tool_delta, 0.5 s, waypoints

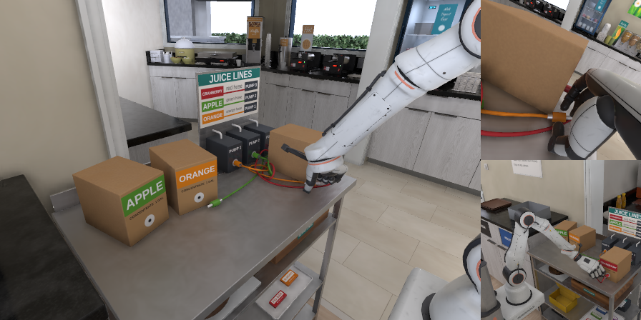R 270 495 832, -7 94 33, 61 -23 76, 14, tips 24 42 155, 24 92 156, 9 61 105, -14 57 94, -31 55 84. Base. Camera 504, 1 44 90, 100 -2 0

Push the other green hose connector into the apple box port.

R500499505500500501495t500505499i501495500m500500500r500500500l500500500 B500500500
